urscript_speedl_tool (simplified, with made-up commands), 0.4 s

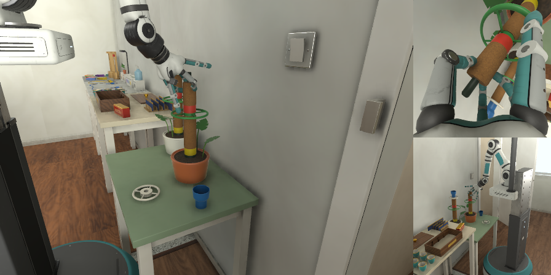R -64 139 882, 51 69 51, -69 -3 72, 45, tips 0 -29 144, 100 -32 140, 16 26 146, -17 27 146, -100 -32 140. Camera 510, 0 36 93, 100 -1 0

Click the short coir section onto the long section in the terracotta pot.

speedl(in_tool([-0.001, 0.001, -0.003, 0.00, 0.00, 0.00]), a=5)
rq_move(177)
set_thumb([0.000, -0.083, 0.050])
set_index([0.000, 0.000, 0.000])
set_middle([0.046, 0.069, 0.047])
set_ring([-0.046, 0.070, 0.043])
set_little([0.000, 0.000, 0.000])
